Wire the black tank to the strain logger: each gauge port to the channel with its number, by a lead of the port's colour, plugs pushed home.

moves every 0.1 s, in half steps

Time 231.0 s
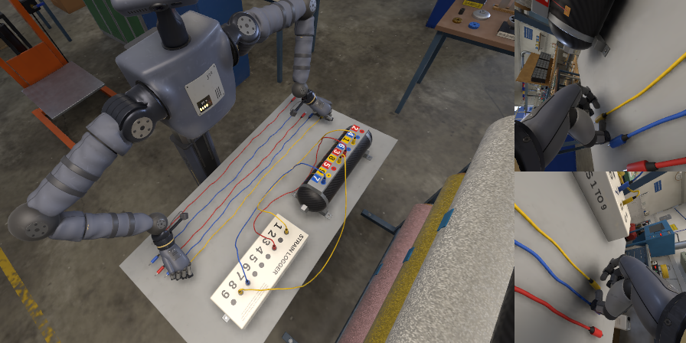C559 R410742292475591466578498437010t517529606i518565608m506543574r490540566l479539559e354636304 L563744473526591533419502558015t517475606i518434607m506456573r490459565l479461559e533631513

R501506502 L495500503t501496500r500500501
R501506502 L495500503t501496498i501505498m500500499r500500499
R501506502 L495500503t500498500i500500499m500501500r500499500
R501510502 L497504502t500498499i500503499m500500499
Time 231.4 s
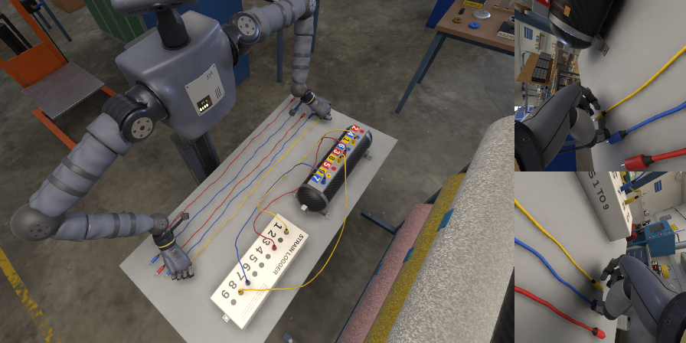C559 R410743293475591466578498437010t517529606i518565608m506543574r490540566l479539559e354638304 L561744474526591533419502558009t518471606i518437607m506456574r490460565l479461559e533630513

R500514500 L497506502t500500501i500498501m500500501r500500501
R500512500 L497506502
R500508500 L495506503
Rt500499501 Lt500501500
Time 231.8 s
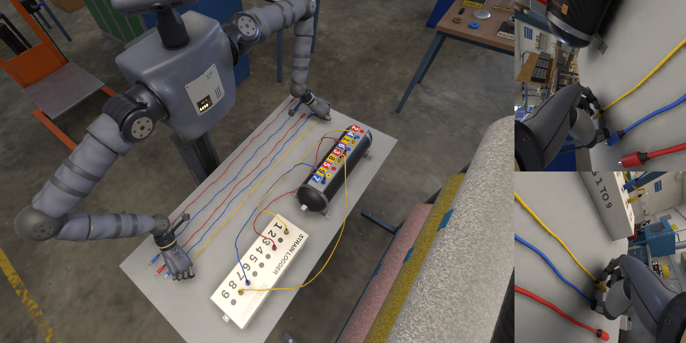C559 R410745293475591466578498437010t517529606i518565607m506543574r490540566l479539559e355640305 L561745474526591533419502558009t517470606i518436607m506456575r490460566l479461559e534631512

hold
Li499499500
Ri500500501
hold
Rt501503501i500497501 Lt500497501i500503501
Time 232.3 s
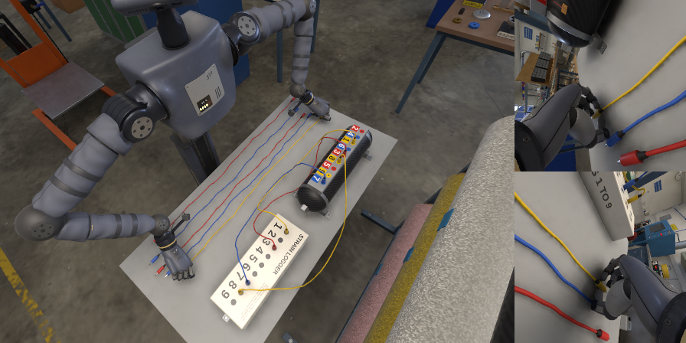C559 R410745293475591466578498437010t517529606i518565607m506543574r490540566l479539559e355640305 L560745474526591533419502558010t517471606i518435607m506456575r490460566l479461559e533631512

Rt500504501i500496501 L501502497500512500500t500496501i500504501
R498502501 L502502496500524500500t500496500
Rt501503500i501495500 L500502500500518500500i501505500
Rt501502500i501495500 L500502500t501498500i501505500
